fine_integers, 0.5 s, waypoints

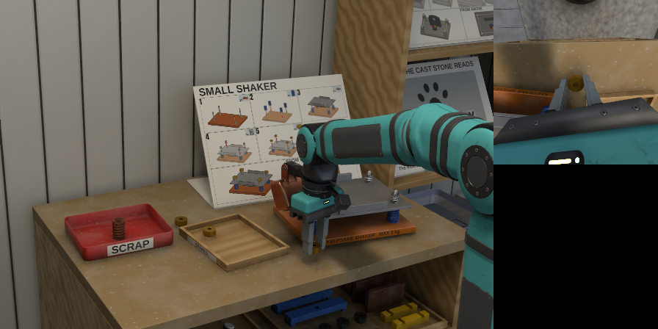R 564 -205 40, 0 1 -100, 5 100 1, 28. Camera -315 905 762, 65 -67 -36, -71 -71 3
56443,-20467,3998,-758,-31402,-80,2845

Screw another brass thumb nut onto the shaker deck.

52550,-31360,9924,13785,-28253,22,0
